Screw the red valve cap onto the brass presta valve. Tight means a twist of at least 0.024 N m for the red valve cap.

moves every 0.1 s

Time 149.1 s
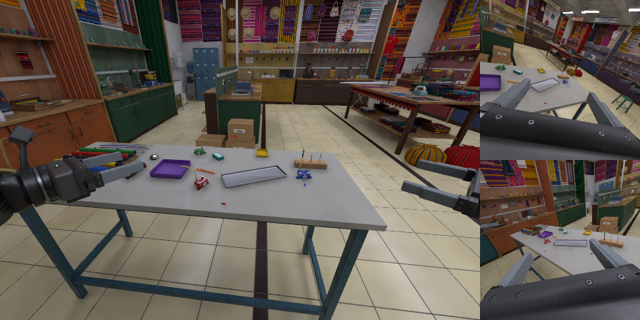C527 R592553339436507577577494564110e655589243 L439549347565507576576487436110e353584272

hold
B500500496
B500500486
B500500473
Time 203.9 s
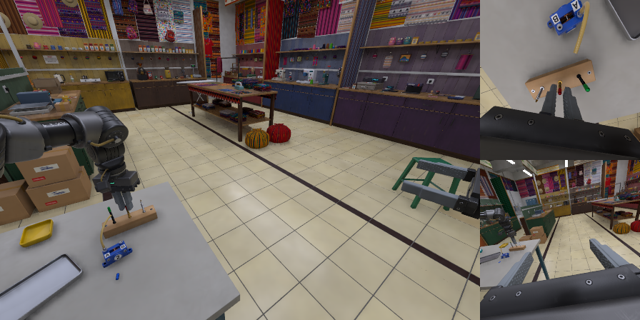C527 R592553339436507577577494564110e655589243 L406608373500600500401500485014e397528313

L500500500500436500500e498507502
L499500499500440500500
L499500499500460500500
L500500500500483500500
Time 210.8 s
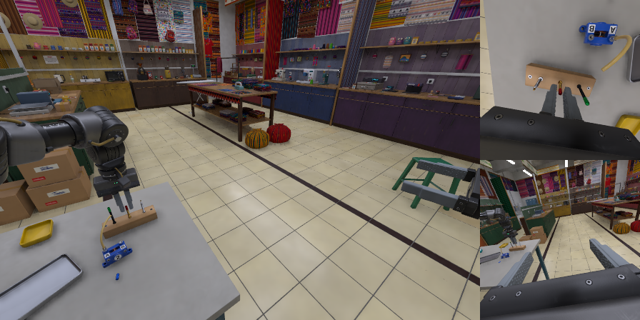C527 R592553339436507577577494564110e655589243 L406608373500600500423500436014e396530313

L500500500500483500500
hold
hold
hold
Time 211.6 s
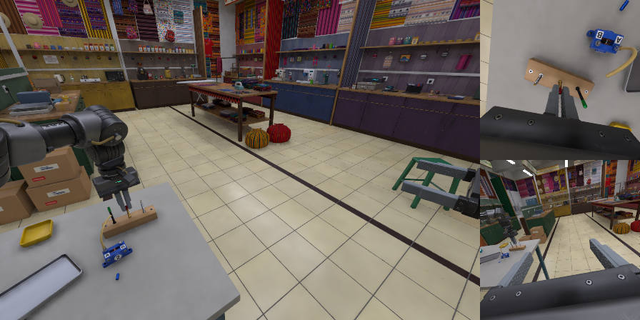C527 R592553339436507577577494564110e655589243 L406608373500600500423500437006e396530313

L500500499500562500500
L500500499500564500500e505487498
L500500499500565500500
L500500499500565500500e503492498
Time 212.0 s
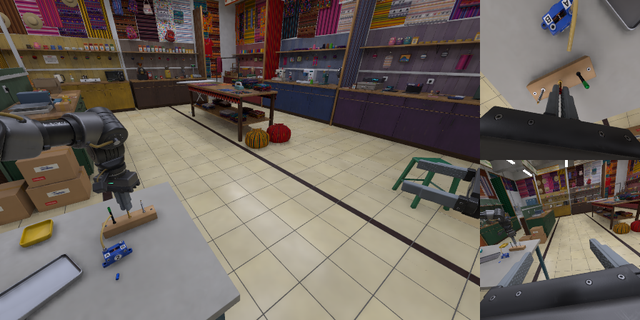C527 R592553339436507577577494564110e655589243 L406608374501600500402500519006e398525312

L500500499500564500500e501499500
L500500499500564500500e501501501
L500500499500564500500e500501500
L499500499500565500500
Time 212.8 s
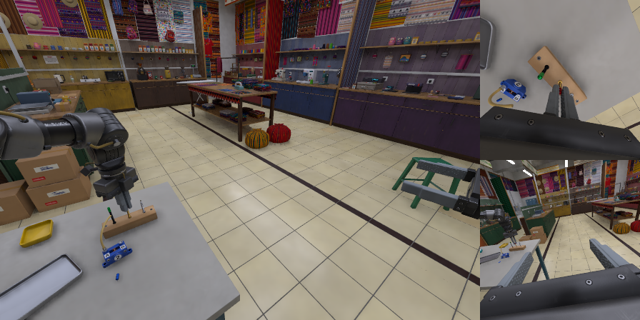C527 R592553339436507577577494564110e655589243 L406608373500600500540500591006e398525312

L499500500501564500500e500499500
L499500500500565500500e500500500
L500500500500564500500e500502501
L500500500500565500500
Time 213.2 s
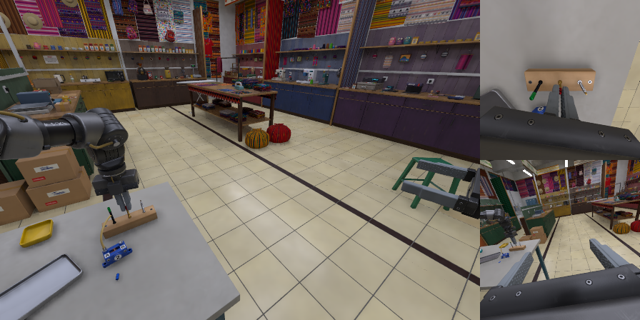C527 R592553339436507577577494564110e655589243 L406608373500600500597500526006e398525312

L500500500501565500500e499500500
L500500500500565500500e499501499
L500500500500565499500e499502500
L500500500500565499500e499501500
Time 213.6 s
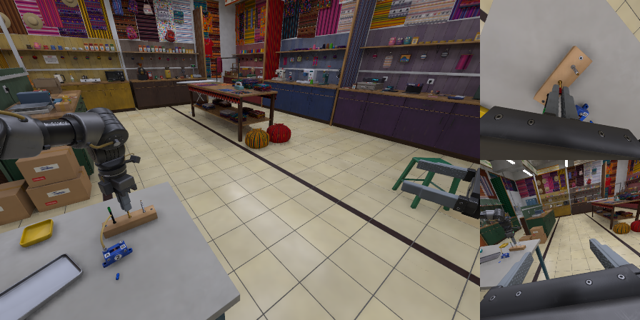C527 R592553339436507577577494564110e655589243 L406608373500600500581500441006e398525312

L500500500500565500500
L500500500500565500500e500499499
L500500500500564500500
L500501500500561499500e500499499
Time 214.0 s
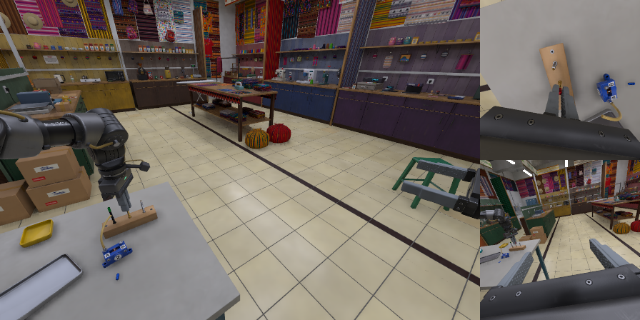C527 R592553339436507577577494564110e655589243 L406608373500600500504500400006e399524312

L500501500500540500500
hold
L500500500500503500500
hold
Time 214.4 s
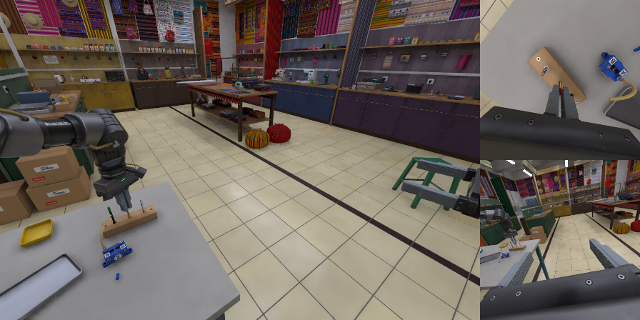C527 R592553339436507577577494564110e655589243 L406608373500600500469500405006e399523312

hold
L500500500500500500528
hold
hold
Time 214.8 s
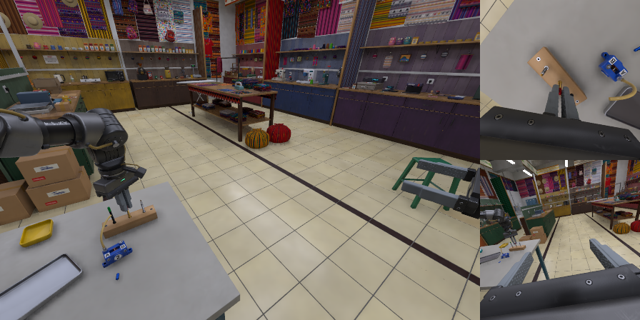C527 R592553339436507577577494564110e655589243 L407608373500600500469500405014e399523312

hold
hold
hold
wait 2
L499493500500495500500
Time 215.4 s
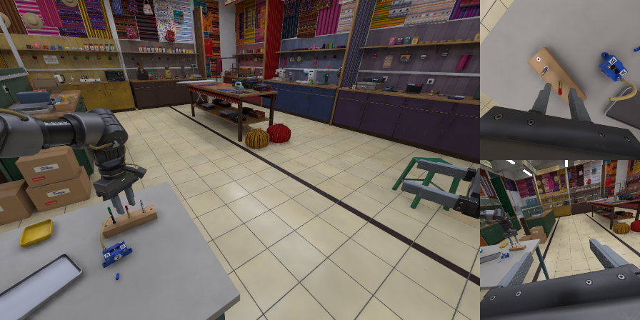C527 R592553339436507577577494564110e655589243 L407608373500600500469500405034e399523312

L499485500500489500500
L500474499502489500500
L501467496505490501500
L502462489511486501500
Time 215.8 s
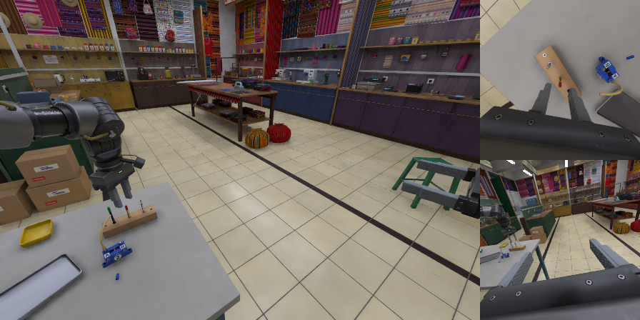C527 R592553339436507577577494564110e655589243 L406599373500600503483503402034e398518309

L503463482517479501500
L504466475520476500500
L505472471520476499500
L506481470517480497500
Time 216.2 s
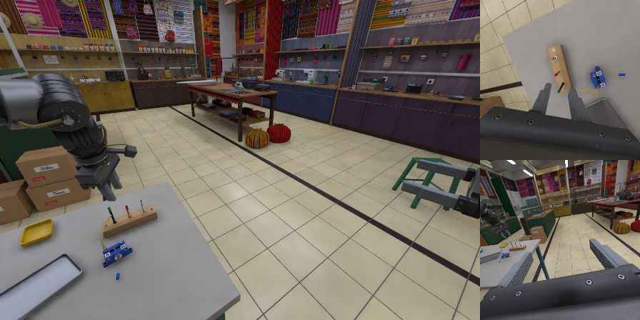C527 R592553339436507577576494564110e655589243 L408585364494596527513528405034e381511293

L506489473513485497500
L504495483507492498500
hold
hold
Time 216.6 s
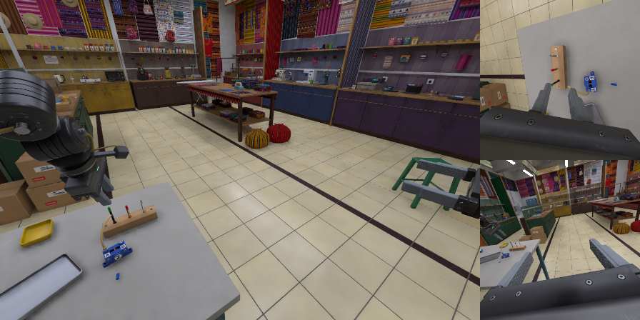C527 R592553339436507577576494564110e655589243 L410582357493592539526539412034e374511286

hold
hold
hold
hold
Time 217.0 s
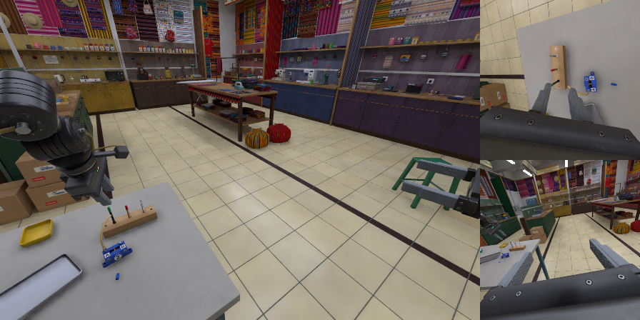C527 R592553339436507577577494564110e655589243 L410582357493592538526539412034e374511286

hold
hold
hold
hold
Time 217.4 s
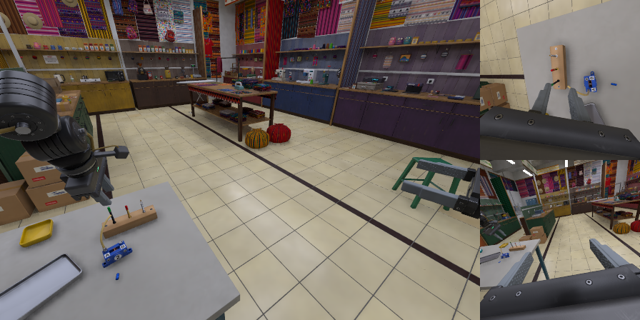C527 R592553339436507577577494564110e655589243 L410582357493592538526539412034e374511286

hold
hold
hold
hold
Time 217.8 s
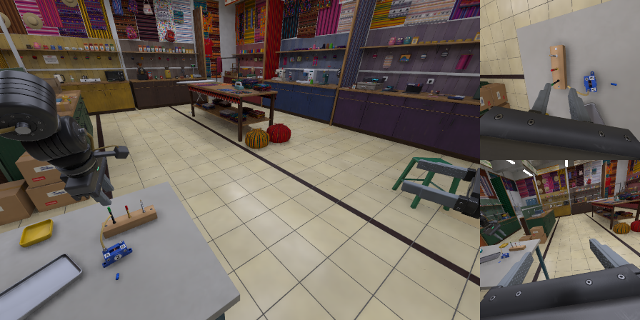C527 R592553339436507577577494564110e655589243 L410582357493592538526539412034e374511286

done
